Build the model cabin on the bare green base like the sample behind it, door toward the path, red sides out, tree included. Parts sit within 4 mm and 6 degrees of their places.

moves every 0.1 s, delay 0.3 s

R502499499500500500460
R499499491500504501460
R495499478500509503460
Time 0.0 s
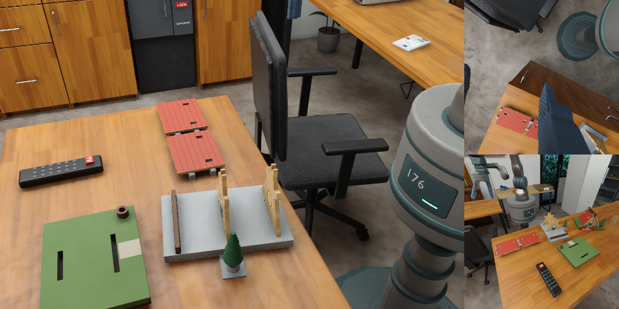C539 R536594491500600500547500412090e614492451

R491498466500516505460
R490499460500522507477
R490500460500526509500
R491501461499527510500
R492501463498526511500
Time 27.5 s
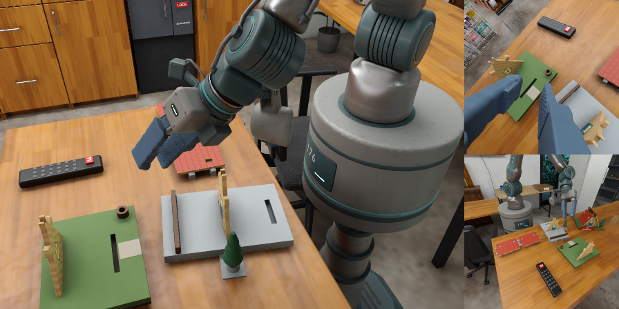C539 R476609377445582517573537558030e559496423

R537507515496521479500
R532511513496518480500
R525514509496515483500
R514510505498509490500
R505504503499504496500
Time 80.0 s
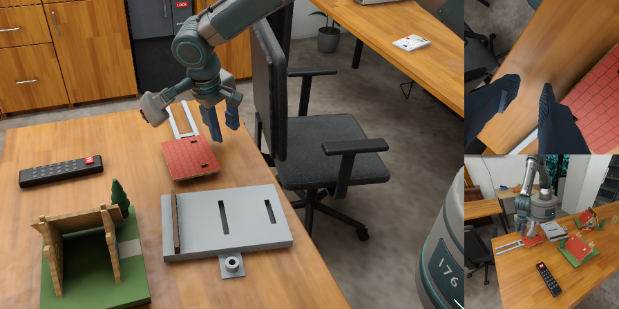C539 R494649444516598513419521445033e557534403

R495498492
R495498496
R496499496
R496499496
R496498496
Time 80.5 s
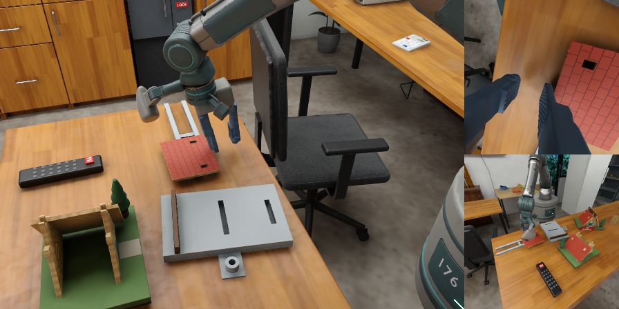C539 R493649437520598507407521470033e555536401

R496498496
R497499496
R497499496
R497498497
R496498497
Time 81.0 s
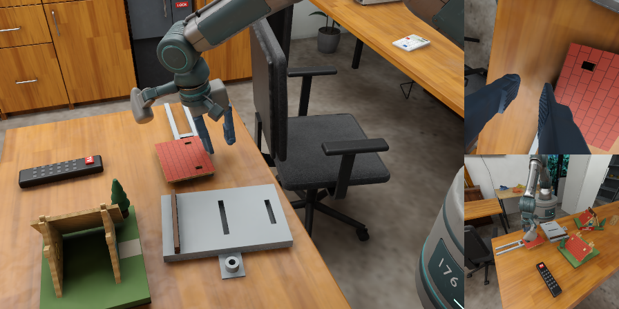C539 R490649435519598507407521469033e554537400

R498498497
R502498498500500501500
R508497501500500503500
R514495504498500508500
R516494505496500512500
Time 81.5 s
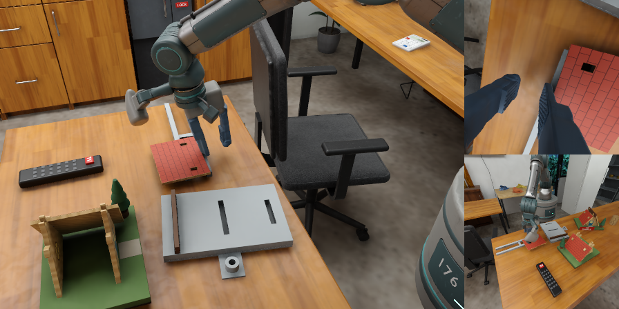C539 R488650434520598507407521469033e553538400

R512494503497500510500
hold
hold
hold
hold
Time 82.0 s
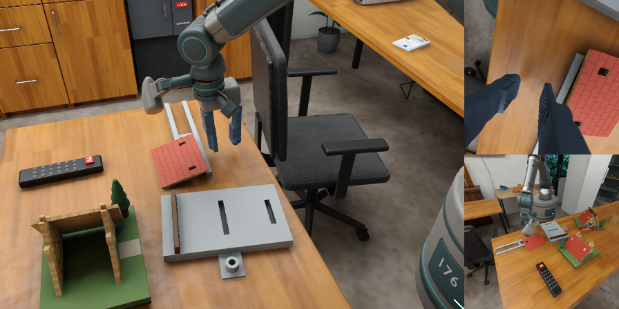C539 R493648436506600503405507469033e561528401

R503495496496505506500
R503493492491511512500
R502491489488515516500
R500493486488517516500
R497493483488518516500
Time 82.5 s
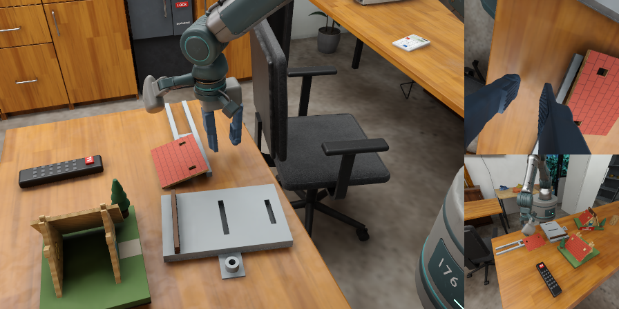C539 R493648434502600500404502473033e564525402

R496493482489519516500
R496492484492520515500
R497492486495521513500
R498493487498522511500
R499494488502524508500
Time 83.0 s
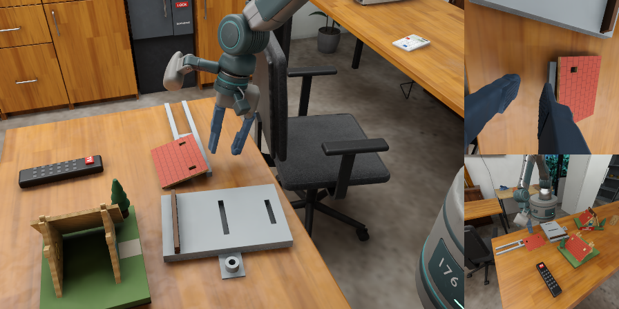C539 R492645427472595484404472505033e572517403

R500493489506525506500
R500492489508525506500
R500492490510526506500
R500493491511526506500
R500493490512526507500
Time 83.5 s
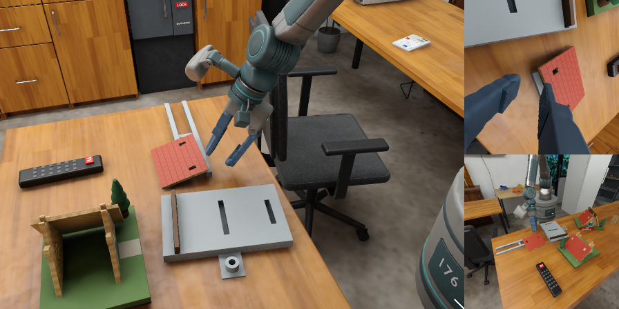C539 R491642421453588502420457541033e576510394

R501493490514525508500
R502493490515525507500
R502494490515525504500
R501497493513525501500
R501501495511523499500
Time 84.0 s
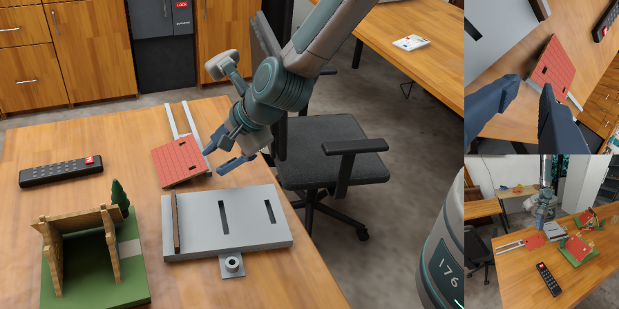C539 R490638417451579536446440559033e574509382

R502502497506515499500
hold
hold
hold
hold
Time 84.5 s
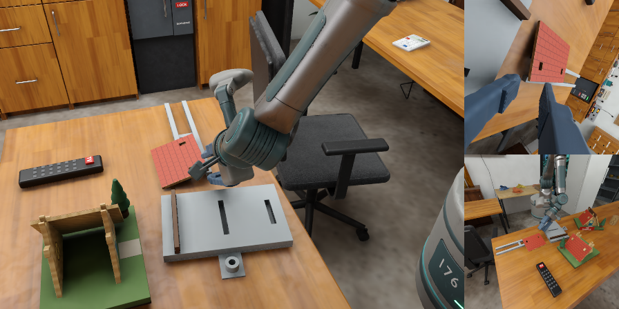C539 R490638414470567567473426562033e565516369

hold
hold
R501499499
hold
hold
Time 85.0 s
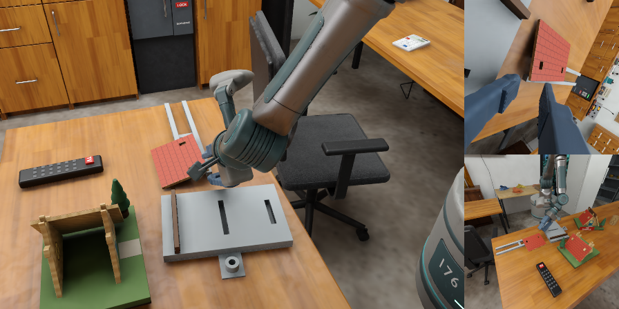C539 R490638414470567567472426562033e565516369

hold
R498504505501501500500
R495509510
R493513514501501500500
R494511514
R497509512
R498507509
R499504505
